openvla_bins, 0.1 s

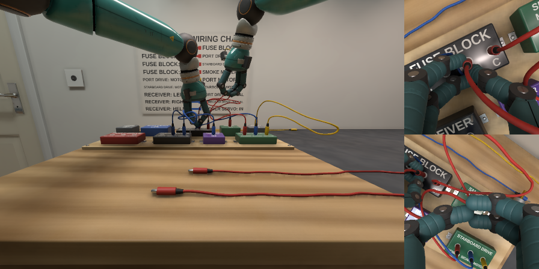R 96 -140 488, -14 80 58, 82 -24 52, 0, tips 0 -6 129, 12 3 130, -12 4 130. L -11 -44 499, 16 84 51, 88 12 -46, 0, tips 0 4 144, 12 -14 148, -12 -1 143. Base. Head 0 13. Camera 125, 0 -98 -22

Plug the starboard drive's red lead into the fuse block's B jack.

128 128 128 128 128 128 0 128 128 128 128 128 128 128 128 128 128 128 128 128 128 128 0 128 128 128 128 128 128 128 128 128 128 128 128 128 128
